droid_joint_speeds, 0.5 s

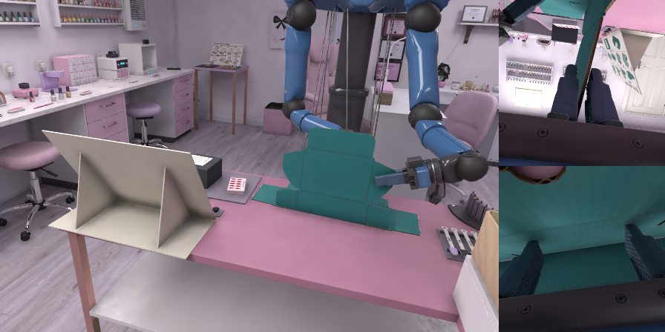R joints -46 -5 95 -40 -58 58, 470 15 21, 75 -1 -66, 1 100 0, 93. L joints 13 27 62 69 -104 -99, 572 121 146, -3 -94 -34, 100 -5 4, 14. Torso joints 708. Base. Camera 1532 1 546, -89 -24 -39, -28 96 4

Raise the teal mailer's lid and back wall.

[0.00, 0.00, 0.00, 0.00, 0.00, 0.00, 0.01, -0.06, -0.27, 0.61, -0.43, -0.25, -1.01, 0.88, 0.000, 0.000, 0.000, 0.000]
